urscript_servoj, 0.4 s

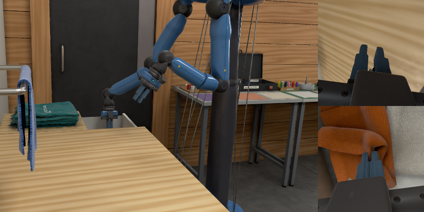R joints 18 21 39 15 -65 -115, 479 -289 716, 0 25 -97, 100 0 0, 4. L joints 4 -13 132 3 -85 -95, 457 226 1029, 56 -2 -83, -83 3 -56, 14. Torso joints 787. Base. Camera 902 1785 1384, -32 -92 -23, -95 32 4
servoj([0.3135, 0.3636, 0.6775, 0.2666, -1.1321, -2.0105]) # right
rq_move(245) # right
servoj([0.0627, -0.2194, 2.3068, 0.0581, -1.4909, -1.6549]) # left
rq_move(216) # left
set_torso([0.787])
set_base([0.000, 0.000, 0.0000])

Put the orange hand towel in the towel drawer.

servoj([0.1764, 0.2587, 0.9453, 0.0708, -1.2188, -1.7722]) # right
rq_move(255) # right
set_base([0.000, 0.000, -0.0002])
